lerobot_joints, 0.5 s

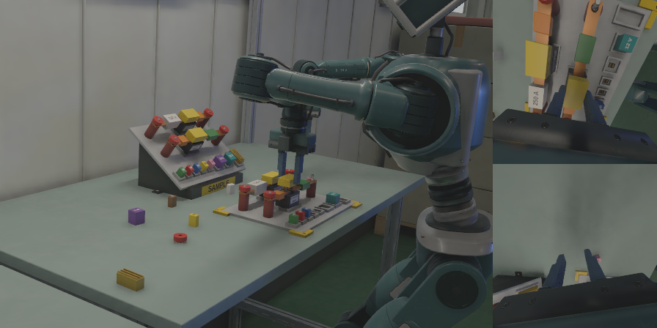R joints 111 73 -112 114 -86 86 -55, 398 -347 127, 0 0 -100, -100 -7 0, 36. L joints 98 14 -102 112 -87 77 -7, 338 -12 89, 0 0 -100, -97 25 0, 33. Torso joints 368. Base. Camera -12 1431 480, 30 -92 -24, -94 -32 7
{"right_j1.pos": 110.5, "right_j2.pos": 73.1, "right_j3.pos": -111.6, "right_j4.pos": 113.6, "right_j5.pos": -85.6, "right_j6.pos": 86.2, "right_j7.pos": -54.6, "right_grip.pos": 33, "left_j1.pos": 97.7, "left_j2.pos": 13.6, "left_j3.pos": -102.2, "left_j4.pos": 111.5, "left_j5.pos": -86.5, "left_j6.pos": 77.3, "left_j7.pos": -7.5, "left_grip.pos": 30, "t1.pos": 368.3, "forward.pos": 0.0, "left.pos": 0.0, "turn_left.pos": 0.0}

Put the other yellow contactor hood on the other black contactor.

{"right_j1.pos": 110.5, "right_j2.pos": 73.1, "right_j3.pos": -111.6, "right_j4.pos": 113.6, "right_j5.pos": -85.6, "right_j6.pos": 86.2, "right_j7.pos": -54.6, "right_grip.pos": 33, "left_j1.pos": 96.3, "left_j2.pos": 13.6, "left_j3.pos": -103.6, "left_j4.pos": 111.4, "left_j5.pos": -88.4, "left_j6.pos": 76.2, "left_j7.pos": -7.2, "left_grip.pos": 0, "t1.pos": 368.3, "forward.pos": 0.0, "left.pos": 0.2, "turn_left.pos": 0.0}
